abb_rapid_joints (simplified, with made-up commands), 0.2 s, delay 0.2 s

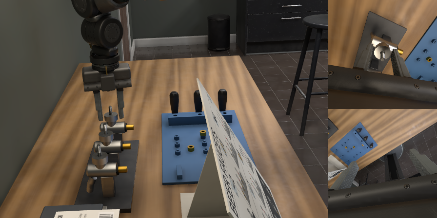R joints 150 -9 -131 96 -29 54 -158, 456 20 511, 0 0 -100, 0 -100 0, 110. L joints 74 43 -90 67 -74 -6 54, 568 423 113, 0 0 -100, -86 -51 0, 39. Torso joints 903. Camera 67 1291 552, 35 -85 -40, -93 -36 -5
T_ROB_R: MoveAbsJ [149.9,-8.8,-131.5,95.5,-29.3,54.0,-157.6], v10, fine, tool0;
T_ROB_R: g_MoveTo 110.0;
T_ROB_L: MoveAbsJ [73.5,43.0,-90.4,66.7,-74.4,-6.5,53.9], v10, fine, tool0;
T_ROB_L: g_MoveTo 39.4;
Set_torso [903.3];

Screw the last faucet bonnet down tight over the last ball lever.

T_ROB_R: MoveAbsJ [149.9,-8.9,-131.5,95.5,-29.4,54.1,-157.6], v10, fine, tool0;
T_ROB_L: MoveAbsJ [73.5,43.0,-90.5,66.6,-74.3,-6.4,56.8], v10, fine, tool0;
T_ROB_L: g_MoveTo 0.4;
